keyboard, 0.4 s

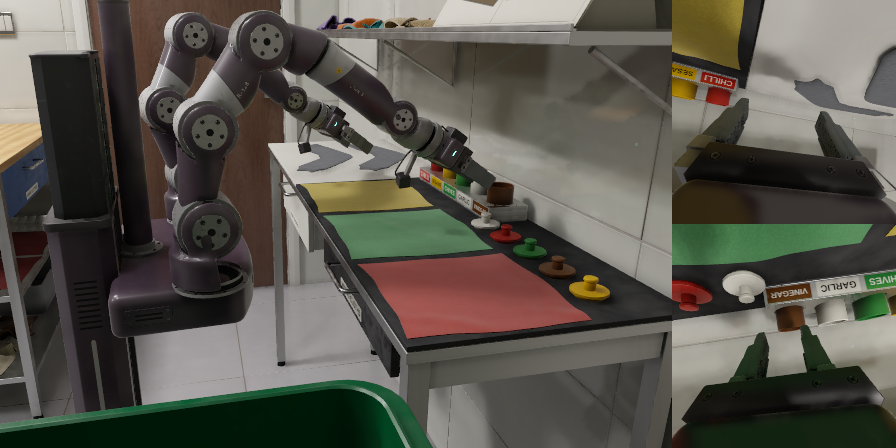R 279 267 1117, 78 56 28, -34 0 94, 46. L 53 274 1509, 72 58 39, -48 0 88, 94. Base. Camera 1208, 0 31 95, 100 0 0

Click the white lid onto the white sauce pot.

R> a24 f23 s36 e3 x9
